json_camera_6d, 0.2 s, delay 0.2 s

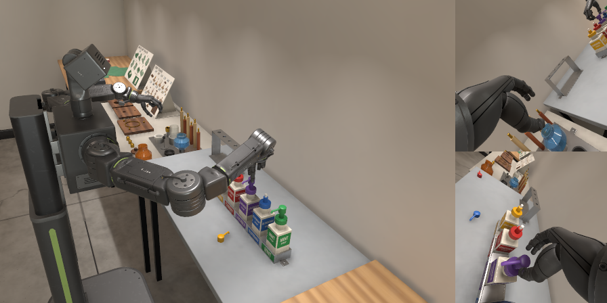R 86 85 1215, -4 89 46, 2 -46 89, 35, tips 12 15 105, 20 62 106, 5 62 105, -8 34 53, -18 34 46. L -362 -196 1731, 50 78 38, -87 43 25, 45, tips 12 -11 104, 20 -68 105, 5 -68 106, -8 -34 55, -18 -33 50. Base. Camera 829, 4 -89 -45
{"right": {"position": [0.086, 0.085, 1.215], "rotation": [-0.999, -0.042, 0.003, 0.021, -0.455, 0.890], "gripper": 0.035, "thumb": [0.012, 0.015, 0.105], "index": [0.020, 0.062, 0.106], "middle": [0.005, 0.062, 0.105], "ring": [-0.008, 0.034, 0.053], "little": [-0.018, 0.034, 0.046]}, "left": {"position": [-0.362, -0.196, 1.731], "rotation": [-0.034, 0.454, -0.890, -0.867, 0.430, 0.253], "gripper": 0.045, "thumb": [0.012, -0.011, 0.104], "index": [0.020, -0.068, 0.105], "middle": [0.005, -0.068, 0.106], "ring": [-0.008, -0.034, 0.055], "little": [-0.018, -0.033, 0.050]}, "base": [0.000, 0.000, 0.000]}

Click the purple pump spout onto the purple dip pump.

{"right": {"position": [0.085, 0.066, 1.226], "rotation": [-0.999, -0.042, 0.003, 0.022, -0.455, 0.890], "gripper": 0.034, "thumb": [0.013, 0.015, 0.105], "index": [0.020, 0.063, 0.106], "middle": [0.005, 0.062, 0.105], "ring": [-0.008, 0.034, 0.055], "little": [-0.018, 0.034, 0.049]}, "left": {"position": [-0.362, -0.196, 1.731], "rotation": [-0.034, 0.453, -0.891, -0.866, 0.431, 0.253], "gripper": 0.045, "thumb": [0.012, -0.010, 0.104], "index": [0.020, -0.068, 0.105], "middle": [0.005, -0.068, 0.106], "ring": [-0.008, -0.034, 0.055], "little": [-0.018, -0.033, 0.050]}, "base": [0.000, 0.000, 0.000]}
